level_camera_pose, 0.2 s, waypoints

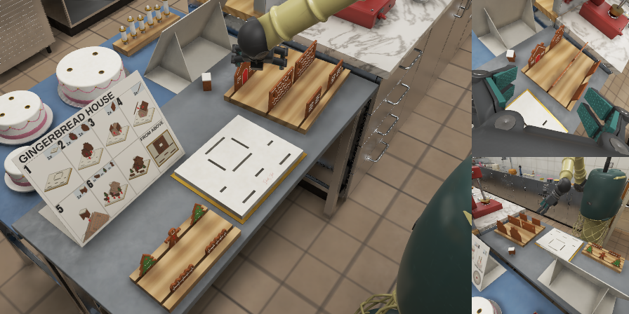R 59 799 1056, 9 75 65, 99 0 -13, 112. Camera 1082, -1 76 65, 100 1 0
R515700514509575565599500487112

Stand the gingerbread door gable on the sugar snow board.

R510702529528582550587501451112
